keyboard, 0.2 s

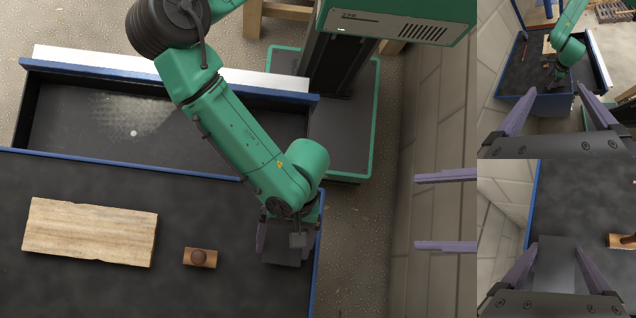R 82 959 27, -7 86 -51, -99 0 13, 71. L 256 710 70, -76 64 3, 8 4 100, 80. Camera 1955, 0 98 20, 100 0 0

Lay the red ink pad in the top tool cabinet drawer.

R> d1 r18 w2 x10
